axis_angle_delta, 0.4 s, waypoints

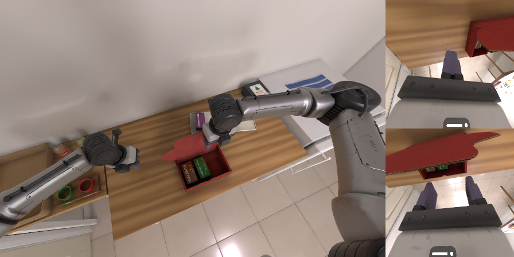R 401 -189 271, 0 0 -100, -2 -100 0, 62. L 460 113 193, -6 -27 -96, -22 -94 27, 0. Base. Camera 221 -25 764, 45 -19 -87, -38 -92 0

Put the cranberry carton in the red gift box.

right position: 6.2 -2.6 5.9; rotation: 0.00 0.03 -1.00 3.3
left position: 0.0 0.0 0.0; gripper: 0.0
